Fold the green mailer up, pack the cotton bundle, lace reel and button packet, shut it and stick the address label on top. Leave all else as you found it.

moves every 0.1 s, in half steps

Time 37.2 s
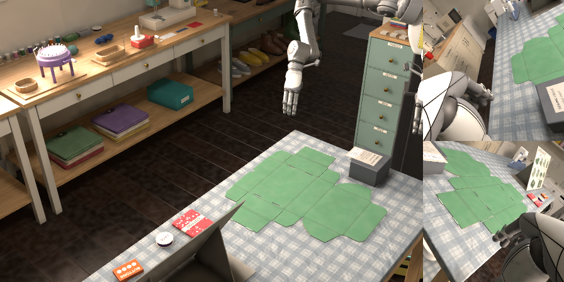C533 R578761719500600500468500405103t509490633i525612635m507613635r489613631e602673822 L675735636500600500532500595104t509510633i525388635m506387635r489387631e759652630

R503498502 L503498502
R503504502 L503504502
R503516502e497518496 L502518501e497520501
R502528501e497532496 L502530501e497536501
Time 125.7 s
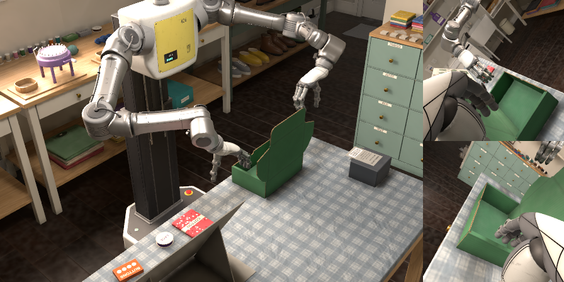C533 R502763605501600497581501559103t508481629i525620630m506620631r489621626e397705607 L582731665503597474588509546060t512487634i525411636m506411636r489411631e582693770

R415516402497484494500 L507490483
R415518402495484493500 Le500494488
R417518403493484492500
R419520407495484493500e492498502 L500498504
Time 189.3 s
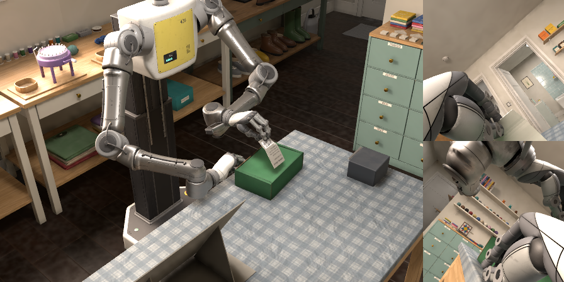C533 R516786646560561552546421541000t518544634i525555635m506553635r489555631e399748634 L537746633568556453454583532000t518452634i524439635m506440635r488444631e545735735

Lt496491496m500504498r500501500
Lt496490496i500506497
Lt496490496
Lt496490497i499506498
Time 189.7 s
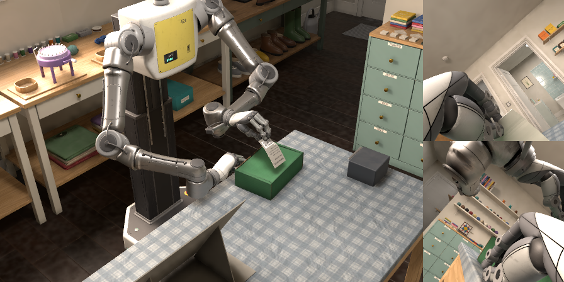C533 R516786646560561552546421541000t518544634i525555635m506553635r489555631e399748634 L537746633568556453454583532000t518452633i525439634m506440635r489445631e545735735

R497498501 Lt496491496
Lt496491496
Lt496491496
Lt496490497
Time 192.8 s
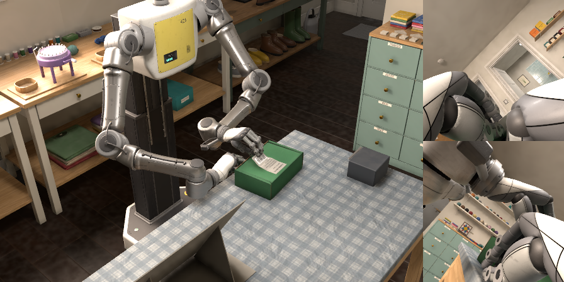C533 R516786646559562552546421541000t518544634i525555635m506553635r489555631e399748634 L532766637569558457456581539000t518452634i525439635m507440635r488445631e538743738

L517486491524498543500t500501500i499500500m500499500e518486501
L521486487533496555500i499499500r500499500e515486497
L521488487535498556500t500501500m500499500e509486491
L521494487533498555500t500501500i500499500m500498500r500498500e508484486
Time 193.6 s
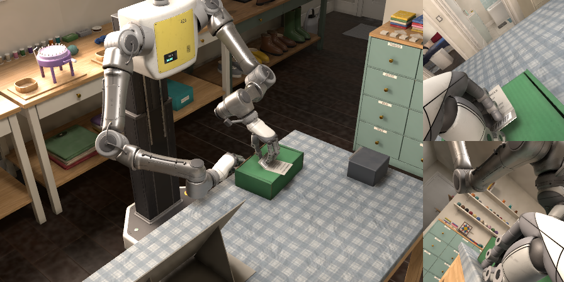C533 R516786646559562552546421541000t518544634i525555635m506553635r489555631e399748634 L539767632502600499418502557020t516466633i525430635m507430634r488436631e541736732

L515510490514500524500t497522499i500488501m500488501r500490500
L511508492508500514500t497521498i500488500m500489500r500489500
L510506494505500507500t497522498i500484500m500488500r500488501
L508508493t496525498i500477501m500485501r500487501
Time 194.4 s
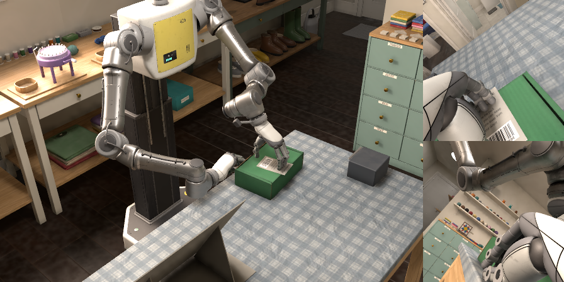C533 R515786646560561552546421541000t518544634i525555635m506553635r489555631e399748634 L541768629493600504419492558083t511498633i525396634m506400634r488405632e541732728

L486514517t500501501i500480495m500483499
L476510526504500505500i500504501m500484500
L469508531508500511500i500515504m500489501e507502508
L465504533512498516500i500517505m500497503e516488504
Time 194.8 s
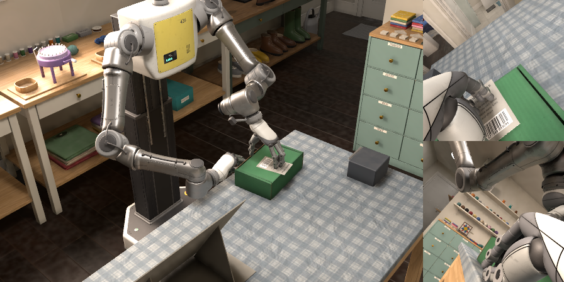C533 R516786646559561552546421541000t518544634i525555635m506553635r489555631e399748634 L536767633491599506419489557099t511498634i525391634m507375631r488399632e541733730

R501498503 L462502536514500519500i500511502m500504503e520482502
L458504538514500519500i500508501m499512504e519484504
L455506539512500516500m499518505e519486504
L452508540511500513500i500501500m499523506e516488504
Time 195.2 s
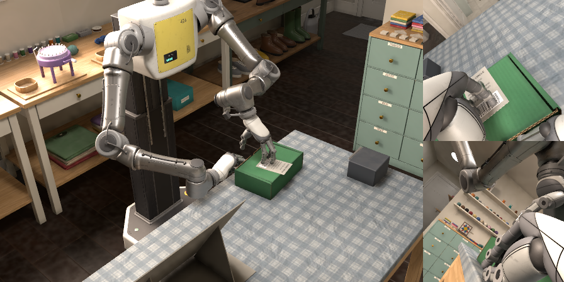C533 R516786646560561552546421541000t518544634i525555635m506553635r489555631e399748634 L527766640483598512420480557095t511499634i525400635m506374631r488399632e546730731

R497498501i500498500m500501500 L457504540511498513500m500526505e518486505
R474492490t499493501i501508502m500510502r500510502 L472478533508500511500m500527504e531464499
R446484474499502502500t495474502i504526503m501528503r500524503 L498448524503502506500m500524502e541450500
R436464450496508507500t494461501i502540501m500538501r500542500 L534436537494506494500m500506500e553458528
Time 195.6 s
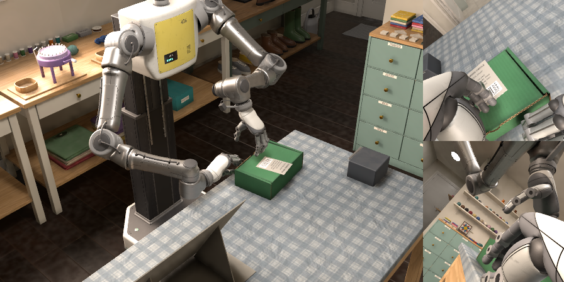C533 R508784641559562551548422540024t515531635i527571638m507572638r489572634e394746633 L524759645480597514421476557080t511499634i525400635m506405636r488399632e552723731

R442444428492512514500t494465499i500535498m500535498 L562452560486510485500m500497500e565480569
R448434418488514516500t496471497i497521497 L582468578480514479500e569492601
R452432414488514516500t498487498m500510499r500508498 L593474584478514478500e568490616
R451434413489514515500t500497499 L594478585479514477500e563488629
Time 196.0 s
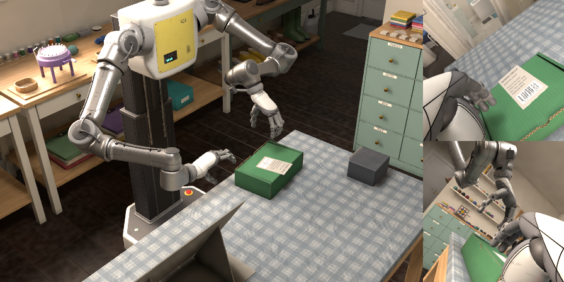C533 R497771623556573539561432541085t510498633i525600636m507600635r489600631e380732624 L542752660496600500425497566083t511499634i525400635m506400636r488399632e566720751

R449434412489514515500t500502500 L592480586477516476500e550490636
R448434413488514516500i500501500 L588478584477516476500e534498643
R452436418488514516500 L590478585477516476500e523492651
R470456447492510509500 L592478586477514476500e516480656
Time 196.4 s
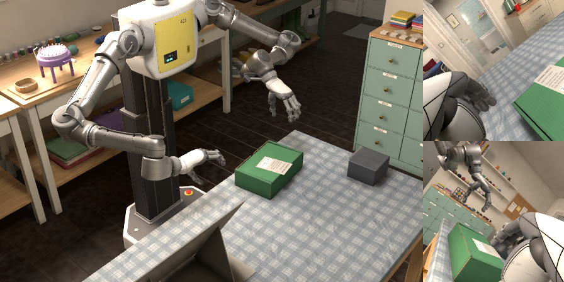C533 R486758604551582527572442539084t510500633i525601636m507601636r489601631e370714618 L562747677513598483435522573083t511499634i525399635m506400636r488399632e575718781

R489482482 L589480582477514476500e505472650
R499498502 L558488556485510482500
L524496523
hold
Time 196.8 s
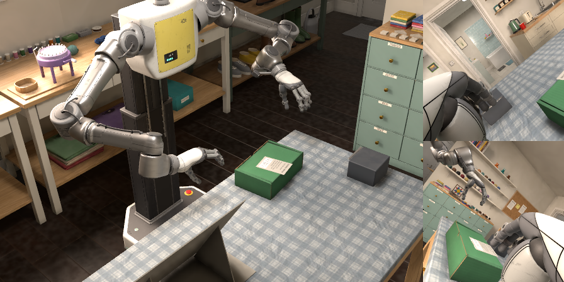C533 R486757603551582527572443538084t510500633i525601636m507601636r489601631e369712617 L572745686521594473442534574083t511499634i525399635m506399636r488399632e575714802

hold
hold
hold
hold
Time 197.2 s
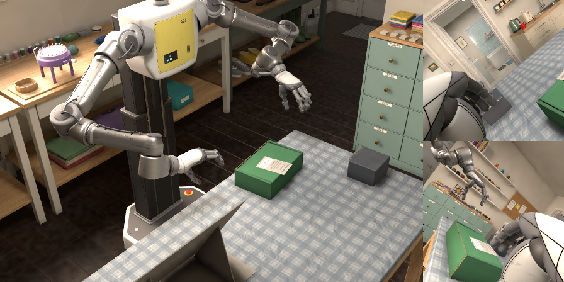C533 R486757603551582527572442538084t510500633i525601636m507601636r489601631e369712617 L572745685521594473442534574083t511499634i525399635m506399636r488399632e575714802

R501498507 L500500504
R500498504
hold
hold
hold
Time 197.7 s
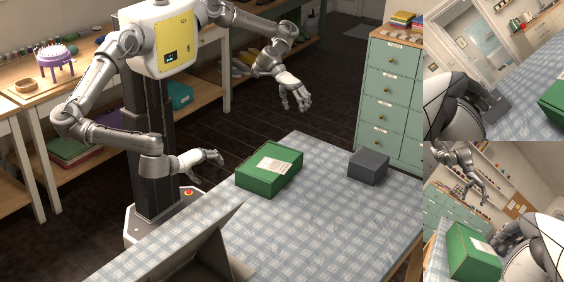C533 R486757603551582527572442538084t510500633i525601636m507601636r489601631e369712617 L572745686521594473442534574083t511499634i525399635m506399636r488399632e575714803

L472506457508492511500
L445514407515486522500e500526353
L430518380518484526500e489522324
L431518378518484526500e474514330
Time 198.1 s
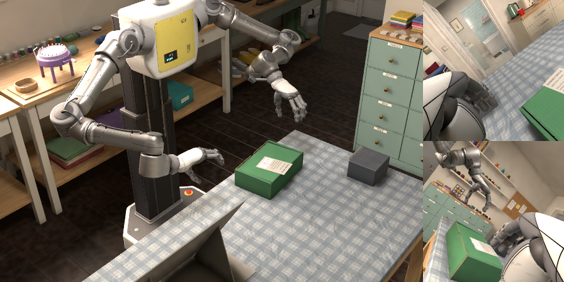C533 R486757604551582527572443538084t510500633i525601636m507601636r489601631e370712617 L565747673513597481434523572083t511499634i525399635m506399636r488399632e574718779

L432518384518482526500e461510336
R499496506500500500500 L433516387518482526500e450502344
L435516388518484526500e440496354
R500496504 L439518388516484525500e431490365
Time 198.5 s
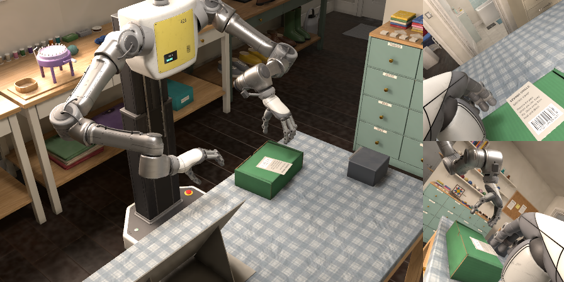C533 R486757603551582527572443538084t510500633i525601636m507601636r489601631e369712617 L550752648495600495423499564083t511499634i525399635m506399636r488399632e564719745

L452528402512486520500e433492391
L467538424507490516500e441498421
L484550454502494508500e458508456
L499554477
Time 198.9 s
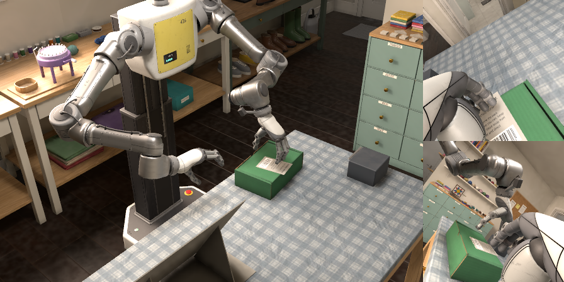C533 R486758603551582527572442538084t510500633i525601636m507601636r489601631e369712617 L540761628480598504419481556083t511499634i525399635m506399636r488399632e552718727

L508544491
L512530495
L515518497
L519514499m500495501
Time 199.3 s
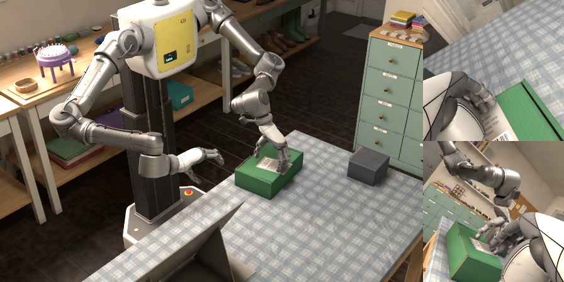C533 R486757604551582527572442538084t510500633i525601636m507601636r489601631e369712617 L541766625481598502419483556080t511499634i525401635m506405634r488399632e550720726

L525514509m500492501
L528514520i500497500m500490501
L528512527m500489501
L527508529m499488501
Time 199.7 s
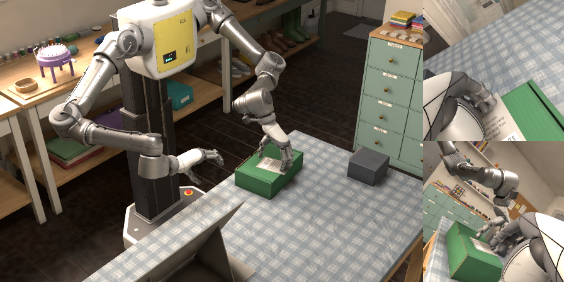C533 R486757603551582527572442538084t510500633i525601636m507601636r489601631e370712617 L544766626482598502419484557080t511499634i525401636m507404634r489399631e552720729

L520478525i499498500m499488502
L513448526502500501500m498489502e525474509
L520434546497504494500i500501500m499499500
L531442575492510486500m500506499
